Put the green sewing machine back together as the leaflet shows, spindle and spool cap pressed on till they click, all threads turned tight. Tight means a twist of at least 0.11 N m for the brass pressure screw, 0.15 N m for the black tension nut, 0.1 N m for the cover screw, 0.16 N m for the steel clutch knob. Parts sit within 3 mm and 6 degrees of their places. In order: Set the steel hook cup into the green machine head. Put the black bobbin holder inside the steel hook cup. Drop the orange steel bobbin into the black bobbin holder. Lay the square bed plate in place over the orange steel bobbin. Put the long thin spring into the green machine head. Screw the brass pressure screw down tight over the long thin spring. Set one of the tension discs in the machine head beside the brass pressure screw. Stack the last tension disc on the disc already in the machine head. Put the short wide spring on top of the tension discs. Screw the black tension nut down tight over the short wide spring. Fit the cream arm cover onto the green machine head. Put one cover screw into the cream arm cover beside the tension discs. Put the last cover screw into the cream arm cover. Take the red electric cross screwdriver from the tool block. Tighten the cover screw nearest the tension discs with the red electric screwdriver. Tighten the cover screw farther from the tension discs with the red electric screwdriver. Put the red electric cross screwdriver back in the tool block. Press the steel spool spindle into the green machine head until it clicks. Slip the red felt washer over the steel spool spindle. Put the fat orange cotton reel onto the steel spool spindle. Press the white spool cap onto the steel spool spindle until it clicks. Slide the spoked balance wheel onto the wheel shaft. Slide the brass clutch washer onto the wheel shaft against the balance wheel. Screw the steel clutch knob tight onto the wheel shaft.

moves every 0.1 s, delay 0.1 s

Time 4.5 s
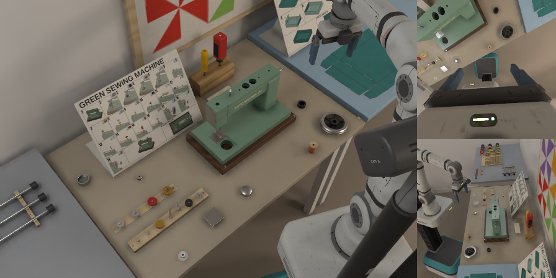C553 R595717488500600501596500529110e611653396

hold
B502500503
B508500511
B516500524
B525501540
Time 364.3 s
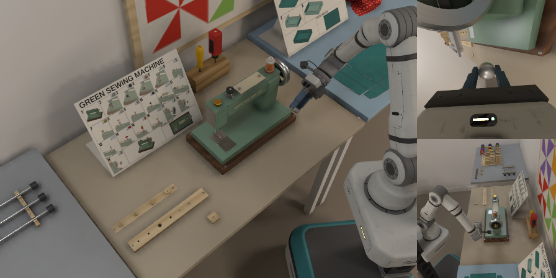C553 R583792508434551444539586533038e634687486

R515481556487500515500
R508481556487500515500
R496482553487500515500
R485482548488500514500
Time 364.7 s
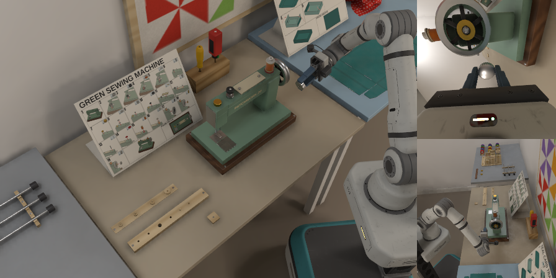C553 R589784531427526437519597517038e640700502

R477486538489500512500
R474489526491500510500
R478493515493501508500
R483496507495501505500
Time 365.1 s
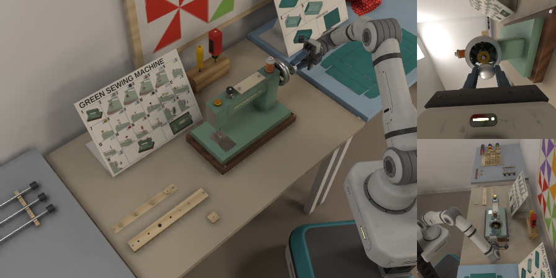C553 R581779545425505434503600503038e637716512

R491498503
hold
R498499500500500500500
hold
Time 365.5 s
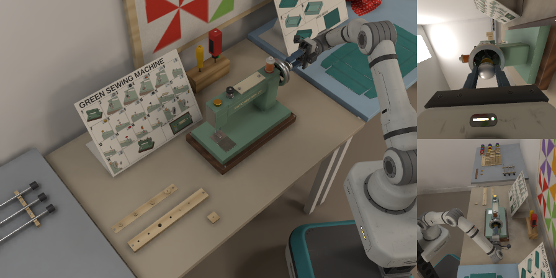C553 R578778546424500435500600500038e635719514

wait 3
R500500499
R499500498
R497500498
R495500497
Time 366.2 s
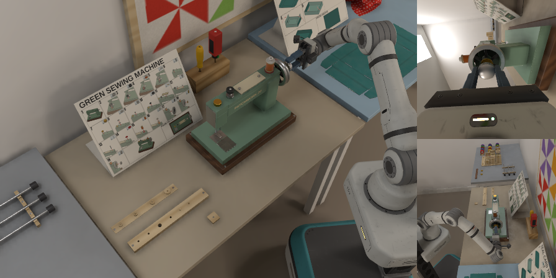C553 R577778546424500435500600500038e635719514

R495500496
R496499496
R496499496
R496500497
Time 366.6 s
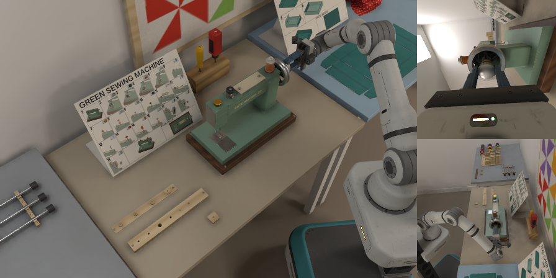C553 R575778545424500435500600500038e634718513

R497500497
R497499497
hold
R498500498
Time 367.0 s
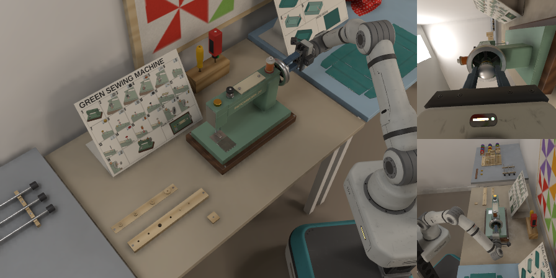C553 R574778543424500435500600500038e633718513

R498500499
R498499498
R498499498
hold
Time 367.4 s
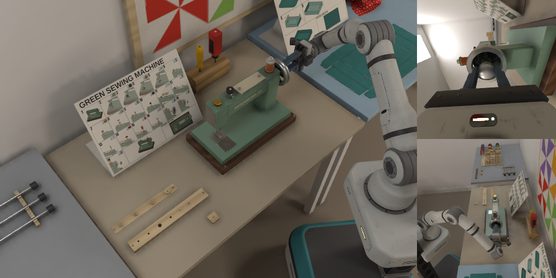C553 R573778543424500435500600500038e632717512

hold
R499500498491500492500
R499500498480500483500
R499500498468500473500
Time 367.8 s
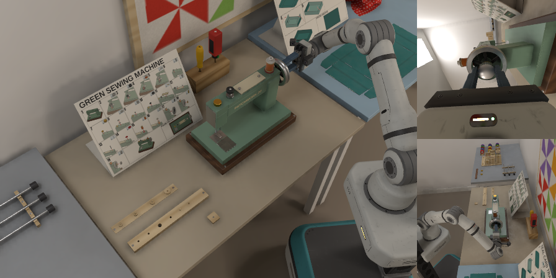C553 R573778543424500435507599492038e632717512

R499500498460499466500
R499499498456500462500
R498499498455500461500
R498499499455500461500
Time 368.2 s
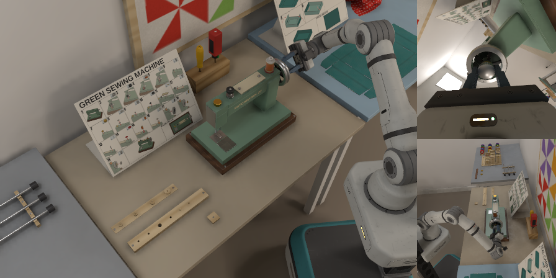C553 R573778543424501435548568445038e632718512

R498499499454500462500
R498498499454500461500
R498498499454500461500
R498498499455500461500
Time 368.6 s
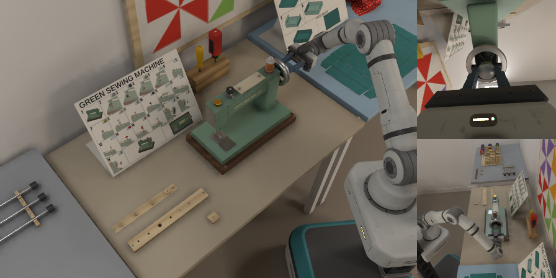C553 R573778542424500435565492425038e632718512

R497498500455500462500
R497498500455500461500
R497499500455500461500
R497499500455501461500
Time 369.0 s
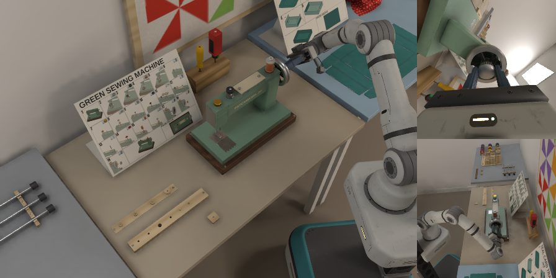C553 R573778542425500434540421454038e632718512

R497499500455501461500
R497499500455501461500
R497500501456501461500
R497500501460500465500
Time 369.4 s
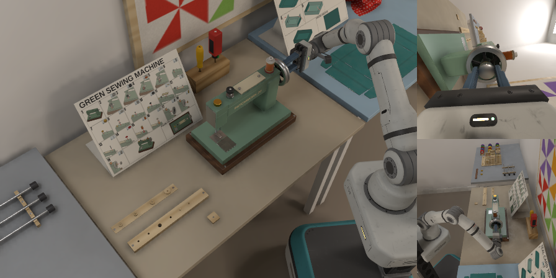C553 R573778542425500434490401512038e632717512

R497500500467500471500
R497500500481500483500
R497501500493500493500
hold
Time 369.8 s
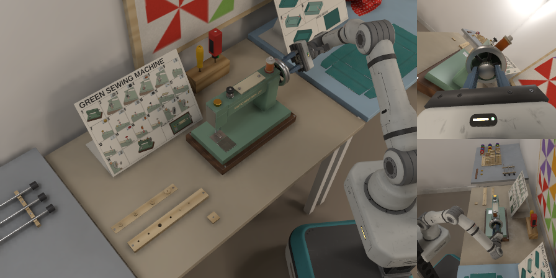C553 R573778542425499434460421547038e632717512

hold
R499500500500500500500
hold
hold
hold
R500500500
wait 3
R499500500500500500510
R498500500500500499500
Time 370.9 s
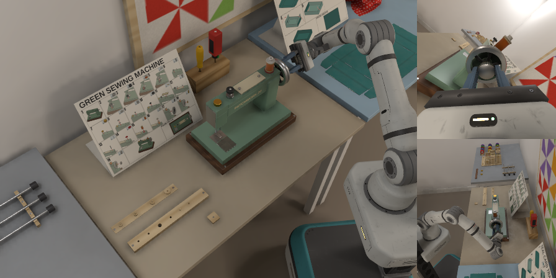C553 R573778542424499434460421547038e632717512

R497501500501500500500
R498501500508500506500
R499500500518500515500
R500500500531501527500
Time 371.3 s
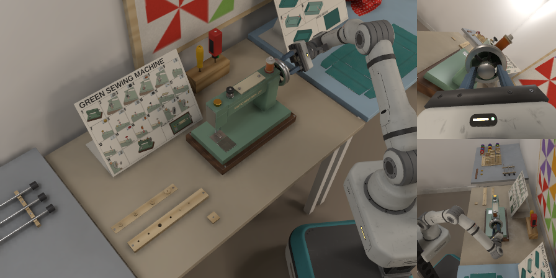C553 R573778542425500434462419544048e632718512

R500500500541500536500
R501500500547500541500
R500499500548500542500
R500500500548501542500
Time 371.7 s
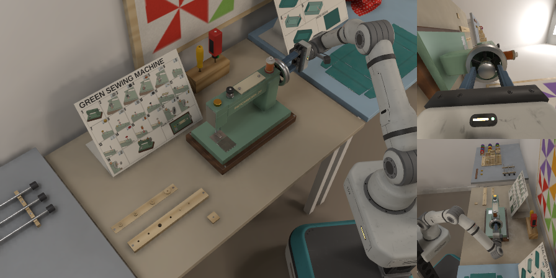C553 R573778542425500434505400494048e632717512

R500500500548500542500
R500500500549500542500
R500500500549500542500
R500500500548500542500
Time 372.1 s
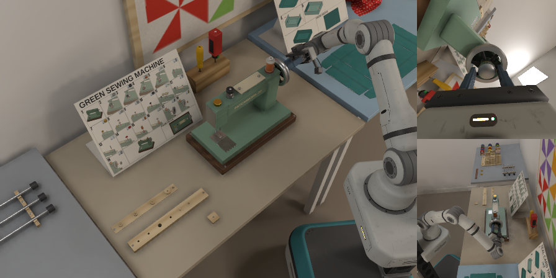C553 R573778542424500435554444438048e632717512

R500500500548500542500
R500500500548500542500
R500499500549500542500
R500500500549500542500
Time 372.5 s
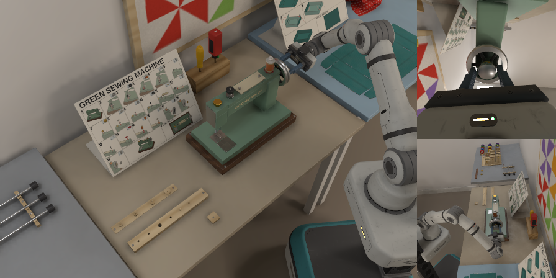C553 R573778542424500435563529428048e632718512

R500500500548500542500
R500500500548500542500
R500499500548500542500
R500499500548500542500
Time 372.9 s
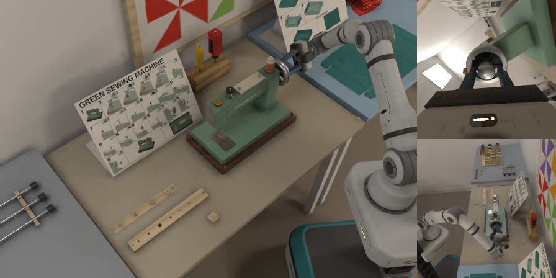C553 R573778542424500434524593472048e632718512

R500500500548500542500
R500500500549501542500
R500500500549501542500
R500500500549500542500
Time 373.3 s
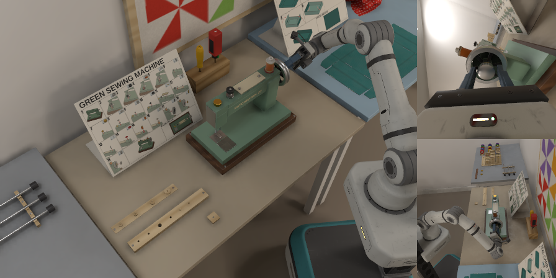C553 R573778542424500435467587538048e632718512

R500500500548500541500
R500500500548500541500
R500499500547500541500
R500500500542500536500
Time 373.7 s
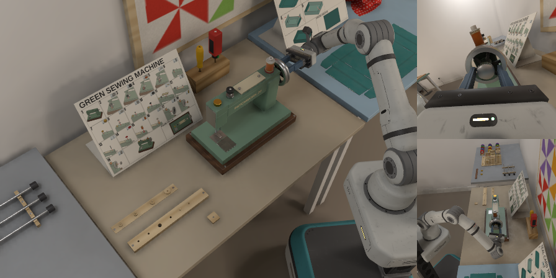C553 R573778542424500435435515575048e632717512

R500500500533500529500
R500500499519500517500
R500500500
hold
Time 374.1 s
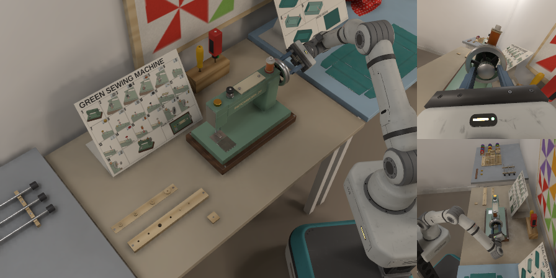C553 R573778542425500434441455567048e632718512

hold
R500500500500501500460
R500500500499500498460
R500500500491500492460
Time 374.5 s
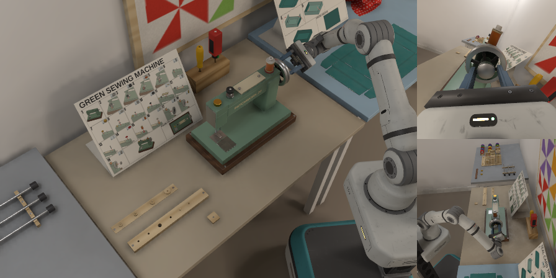C553 R572778542424500435442454567045e632718512

R500499500480500483460
R500499501467500472500
R499499501458500463500
R499499501453500459500
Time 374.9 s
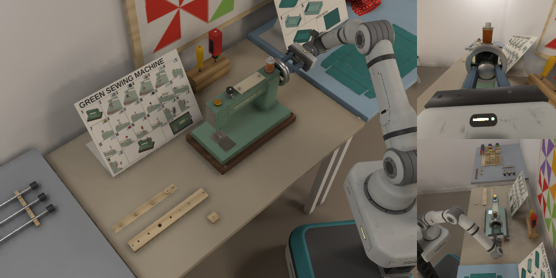C553 R573778542424500434435496575038e632718512

R499499501451500458500
R499499501451500458500
R499499501451500458500
R499499501451500458500
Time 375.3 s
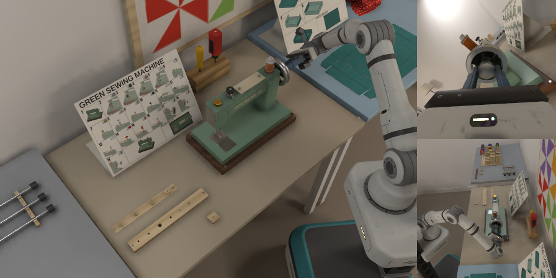C553 R573778542424500435457575550038e632717512

R499499502451500458500
R498500502451500458500
R498500502451500458500
R498500502451500458500
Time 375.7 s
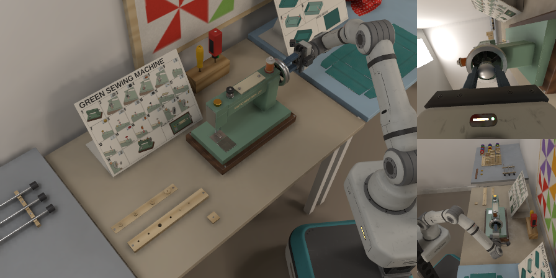C553 R573778542424500435511599487038e632717512

R498500502451500458500
R499501502451500458500
R499501501451500458500
R499501501451500457500
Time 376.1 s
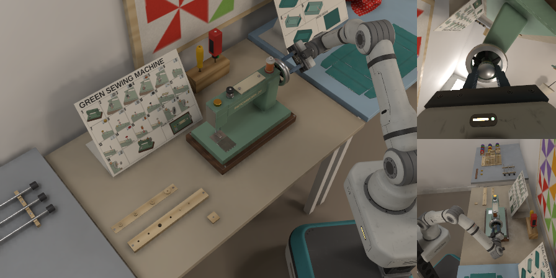C553 R573778542424500435557549434038e632717512

R499501501451500457500
R499501501451500458500
R499501501451499458500
R499501501451499458500
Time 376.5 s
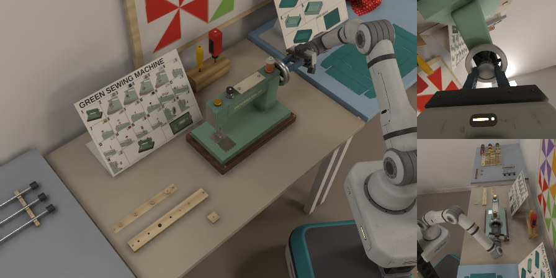C553 R573778542424500435560462430038e632717512

R499501500451499458500
R500501500451499458500
R500501500451499458500
R500500500451499458500
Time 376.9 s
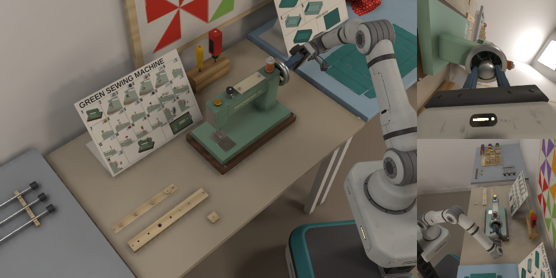C553 R572778542424500435518404478038e632717512

R500500500452499459500
R500500500458499465500
R500500500467499472500
R500500500481500484500
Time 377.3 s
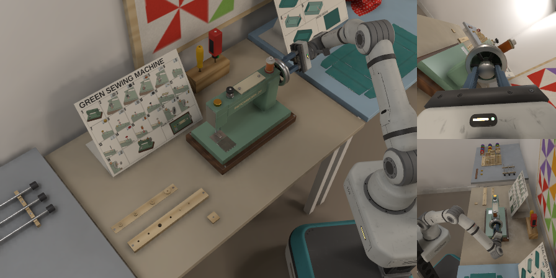C553 R572778542424500435467414538038e632717512

R500499500492500494500
hold
hold
R500499500500500500510
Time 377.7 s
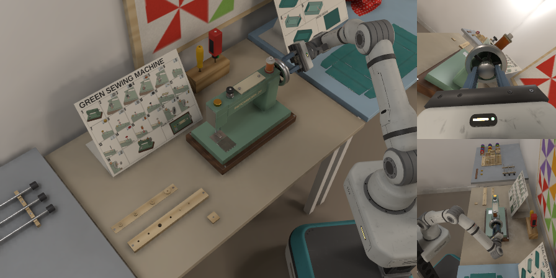C553 R572778542424500435459422548038e632717512

R500499500501500501500
R500499500508500507500
R500500500517500515500
R500500500529500526500
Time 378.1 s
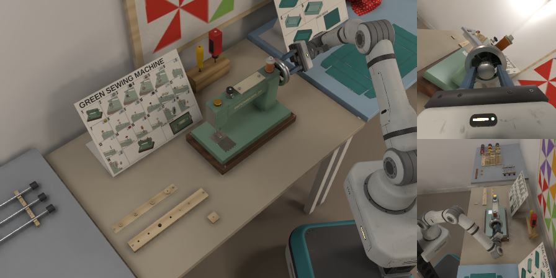C553 R572778542424500435464417542048e632717512

R500500500539500534500
R500500500544500538500
R500500500545500539500
R500500500545500539500
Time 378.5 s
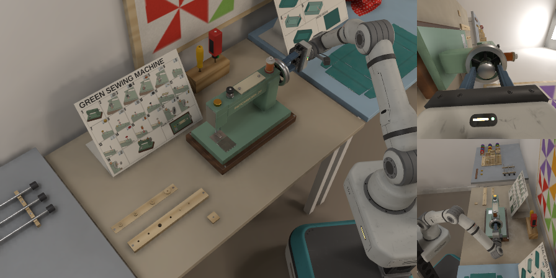C553 R572778542424500435508401490048e632717512

R500500500545500539500
R500500500544500539500
R500500500544500539500
R500500500545500539500
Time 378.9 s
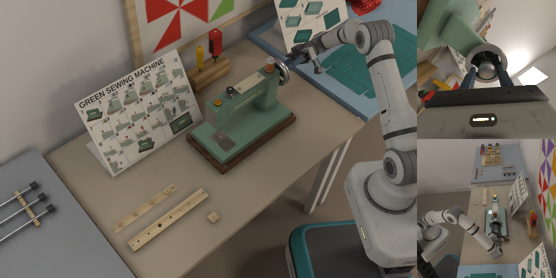C553 R572778542425500434554443438048e632717512

R500500500545501539500
R500500500545501539500
R500500500544500538500
R500500500545500538500
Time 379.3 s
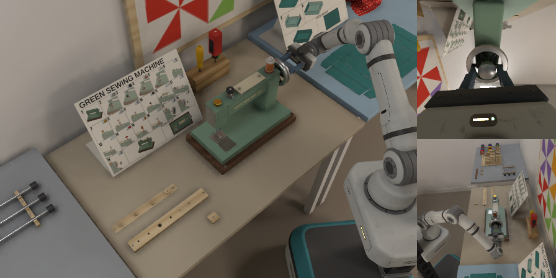C553 R572778542424500435563522426048e632717512

R500500500545500539500
R500500500545500539500
R500499500545500539500
R500499499545500538500
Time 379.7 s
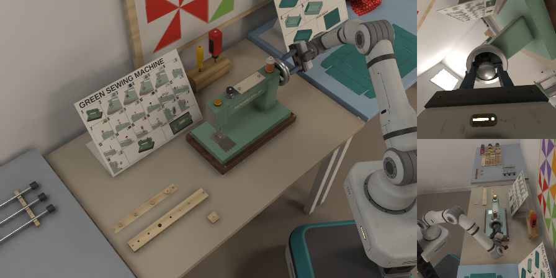C553 R572778542424500435532587462048e632717512

R500500499545500538500
R500500500545500539500
R500500500545500539500
R500500500545500539500
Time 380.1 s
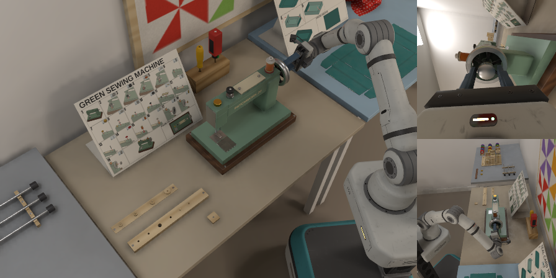C553 R572778542424500435480595523048e632717512

R500500500545500538500
R500500500544500538500
R500500500544500539500
R500500500545500539500
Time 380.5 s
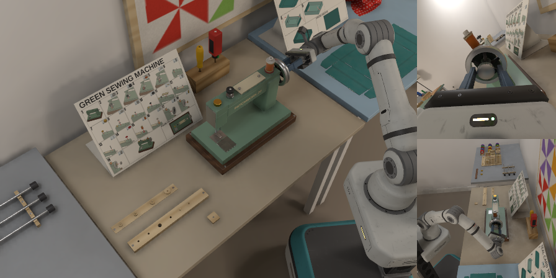C553 R572778542424500435441542569048e632717512

R500500500544500538500
R500499500539500534500
R500500500532500528500
R500500500519501517500
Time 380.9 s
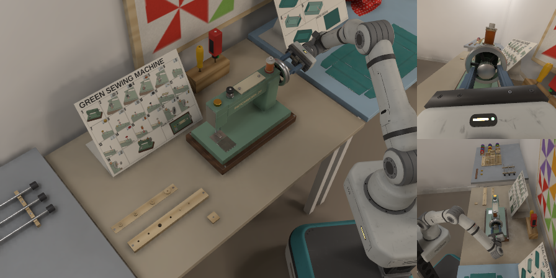C553 R572778542425500434438467571048e632718512

hold
R500499500501500501500
hold
R500500500
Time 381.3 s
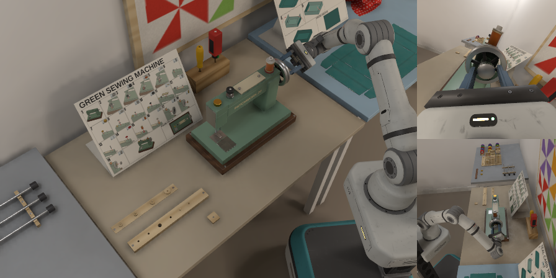C553 R572778542424500435442453567048e632717512

R500500500500500499460
R500500500500500499460
R500500500495500495460
R500500500486500488460
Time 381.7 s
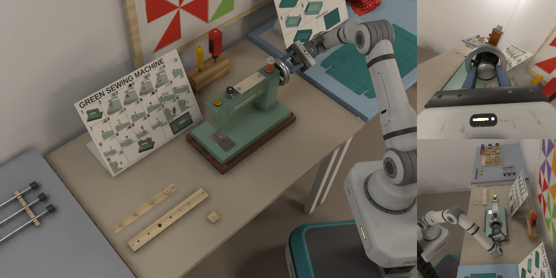C553 R573778542425500434442454567039e632717512

R499499501474500478490
R499499501462501468490
R499499501454501461490
R499499501452500458500
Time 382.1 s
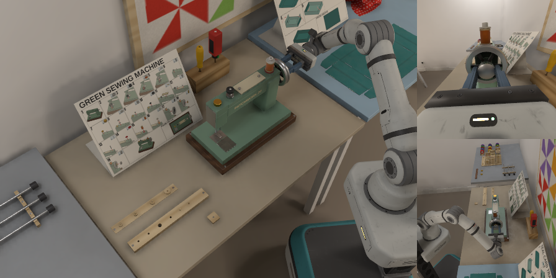C553 R573778542424500434435506575039e632717512

R499499501451500458500
R499499501451500458500
R499499501451500458500
R499500501451500458500
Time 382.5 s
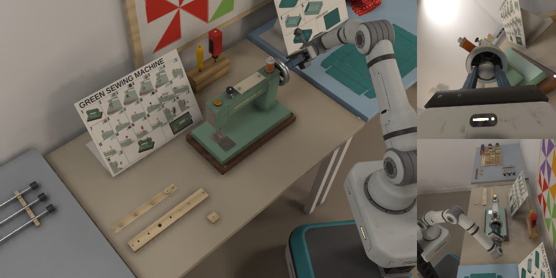C553 R573778542425500434462581544039e632717512

R499500501451500458500
R499500501451500458500
R499500501451500457500
R499500501451500457500
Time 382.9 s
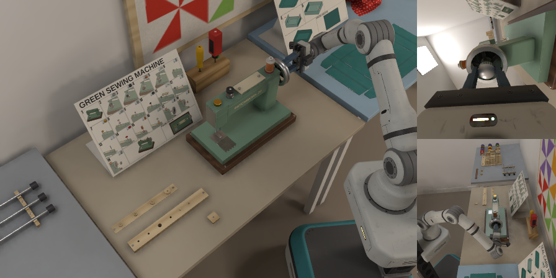C553 R573778542424500435518596479039e632717512

R499500501452500458500
R499500501452500458500
R499501501451500457500
R499501501451499457500
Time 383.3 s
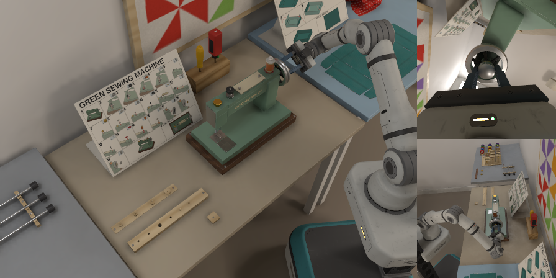C553 R572778542424500435560539430039e632717512

R499501501451499458500
R499501501452499458500
R499501501451500457500
R499501501451500457500
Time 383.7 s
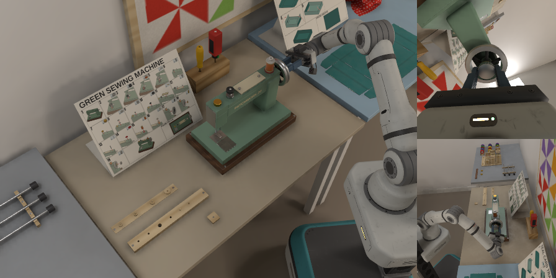C553 R572778542424500435558453433039e632717512

R499500501451500457500
R499500501452499458500
R499500500451499458500
R499500500451500458500
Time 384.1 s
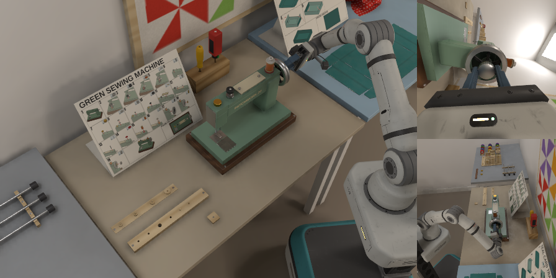C553 R572778542425500434512402486039e632717512

R499500500455500461500
R499500500462500467500
R499500500474500477500
R499500501487500489500
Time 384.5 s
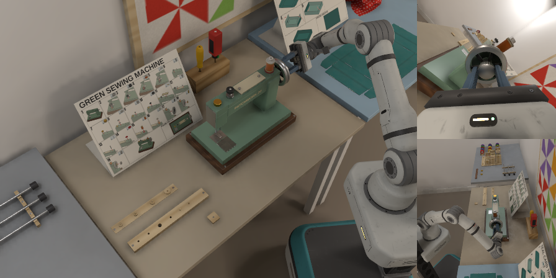C553 R572778542424500434463417543039e632717512

hold
hold
R500500500500500500500
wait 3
R500500500500500500510
R499500501502500501500
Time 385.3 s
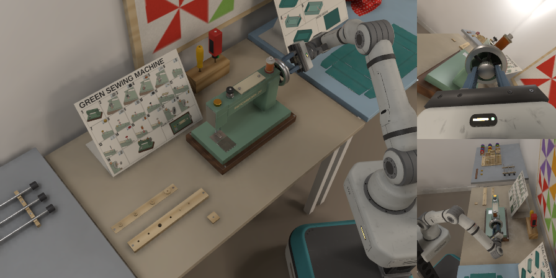C553 R572778542425500434459423548039e632717512

R499500501509500507500
R500500500518500515500
R500500499529500526500
R500499500538501534500
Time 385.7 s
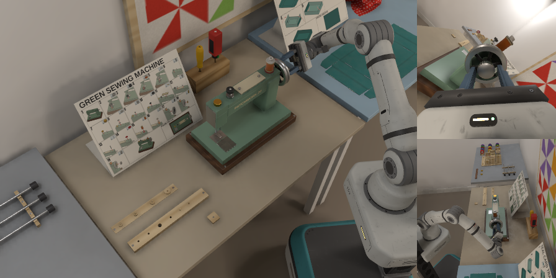C553 R572778542425500434467414538049e632717512

R500500500543501538500
R501500500545500538500
R500500500545500538500
R500499500545500539500
